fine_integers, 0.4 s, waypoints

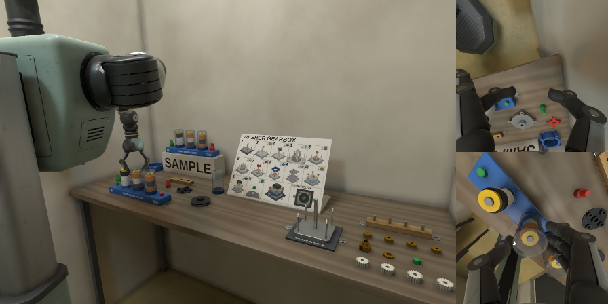R 584 85 956, 2 -2 -100, 51 -86 3, 53, tips 0 -39 145, 23 31 147, 0 32 147, -23 31 147. L 580 403 987, -1 0 -100, 67 74 0, 48, tips 0 34 129, 23 -101 131, 0 -32 131, -23 -100 131. Base. Camera -493 -546 1291, 96 18 -22, 18 -98 -3
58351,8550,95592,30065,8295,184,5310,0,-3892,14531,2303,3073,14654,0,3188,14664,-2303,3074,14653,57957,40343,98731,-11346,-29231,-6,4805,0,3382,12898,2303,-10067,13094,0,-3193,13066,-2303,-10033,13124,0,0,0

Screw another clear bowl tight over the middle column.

58286,8585,95503,30765,-4876,101,3273,0,357,12940,2303,1181,14199,0,957,14046,-2303,1151,14196,57963,40355,98716,-11344,-29225,-17,4843,0,3421,12919,2303,-10294,12874,0,-3222,13075,-2303,-10291,12877,-6,5,3
